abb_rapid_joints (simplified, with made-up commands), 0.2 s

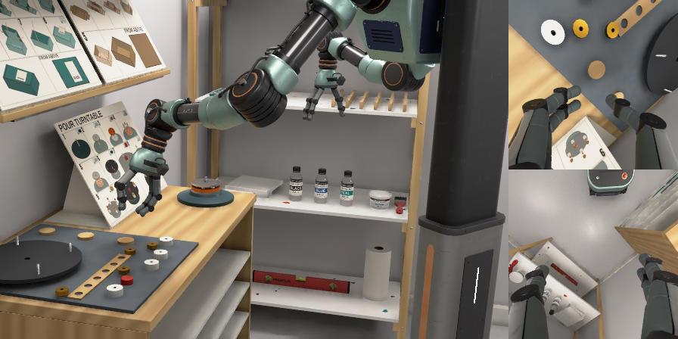R joints 37 -7 72 -6 -109 -88, 594 -180 227, 0 0 -100, 0 100 0, 126, tips 0 -75 146, 12 74 147, -12 74 147. L joints -2 42 78 22 -76 -93, 401 598 86, 3 35 -94, -1 94 35, 35, tips 0 27 145, 12 -25 147, -12 -26 147. Torso joints 936. Base. Camera -1060 1290 595, 79 -57 -25, -58 -82 3
T_ROB_R: MoveAbsJ [36.5,-7.3,72.3,-6.2,-108.9,-87.7], v10, fine, tool0;
T_ROB_R: g_MoveTo 126.1;
T_ROB_R: Set_thumb [0.0,-74.9,145.6];
T_ROB_R: Set_index [11.5,73.6,146.7];
T_ROB_R: Set_middle [-11.5,73.6,146.7];
T_ROB_L: MoveAbsJ [-1.9,42.0,78.3,22.0,-75.7,-93.2], v10, fine, tool0;
T_ROB_L: g_MoveTo 35.3;
T_ROB_L: Set_thumb [0.0,26.9,145.4];
T_ROB_L: Set_index [11.5,-25.5,146.7];
T_ROB_L: Set_middle [-11.5,-25.6,146.6];
Set_torso [936.4];
Set_base [0.0,0.0,0.0];

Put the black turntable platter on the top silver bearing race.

T_ROB_R: MoveAbsJ [36.6,-7.2,72.2,-6.2,-108.9,-87.7], v10, fine, tool0;
T_ROB_L: MoveAbsJ [-3.8,46.2,73.5,24.0,-69.6,-95.8], v300, fine, tool0;
T_ROB_L: g_MoveTo 35.8;
T_ROB_L: Set_thumb [0.0,27.2,145.4];
T_ROB_L: Set_index [11.5,-25.9,146.8];
T_ROB_L: Set_middle [-11.5,-26.0,146.7];
